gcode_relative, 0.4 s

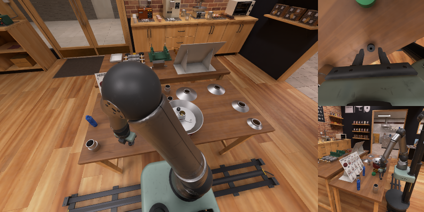R 288 284 45, 0 0 -100, -47 -88 0, 42. Base. Camera 8 138 709, 63 -10 -77, -16 -99 0

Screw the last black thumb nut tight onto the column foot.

G91 G1 X-0.1 Y-0.4 Z-23.0
